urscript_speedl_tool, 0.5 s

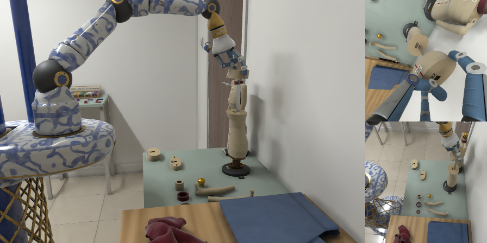R 191 120 1158, 35 93 5, 92 -36 14, 85, tips 0 28 99, 55 27 148, -56 28 147. Base. Camera 533, 0 26 97, 100 2 0

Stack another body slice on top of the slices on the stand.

speedl(in_tool([0.000, -0.007, 0.021, -0.07, 0.00, 0.04]), a=5)
rq_move(129)
set_thumb([0.000, 0.000, 0.000])
set_index([0.000, 0.000, 0.000])
set_middle([0.000, 0.000, 0.000])
set_base([0.000, 0.000, 0.000])
